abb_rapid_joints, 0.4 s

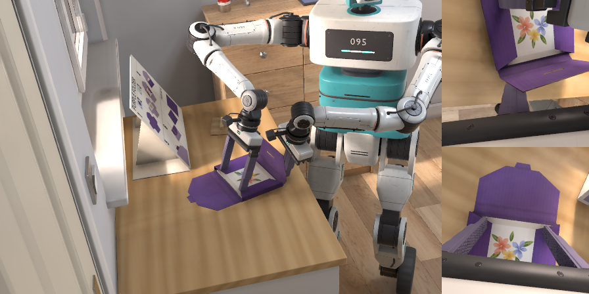R joints 105 53 -123 115 -112 73 108, 472 -315 26, 27 -25 -93, -67 -74 0, 119. L joints 65 -9 -69 65 -106 89 25, 411 -165 23, -19 -29 -94, -65 -68 34, 0. Torso joints 356. Base. Camera 1782 284 1064, -76 -36 -54, -37 92 -10
T_ROB_R: MoveAbsJ [104.8,53.5,-122.8,114.9,-112.4,73.2,108.5], vmax, fine, tool0;
T_ROB_R: g_MoveTo 119.4;
T_ROB_L: MoveAbsJ [65.5,-9.1,-68.9,65.4,-106.2,89.3,25.1], vmax, fine, tool0;
T_ROB_L: g_MoveTo 0.0;
Set_torso [355.8];
Set_base [0.0,0.0,0.0];

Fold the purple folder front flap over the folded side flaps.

T_ROB_R: MoveAbsJ [103.7,54.0,-123.3,114.7,-112.7,71.5,108.2], vmax, fine, tool0;
T_ROB_R: g_MoveTo 119.6;
T_ROB_L: MoveAbsJ [65.0,-7.2,-68.5,69.8,-108.4,85.4,25.6], vmax, fine, tool0;
Set_base [0.1,0.0,0.0];
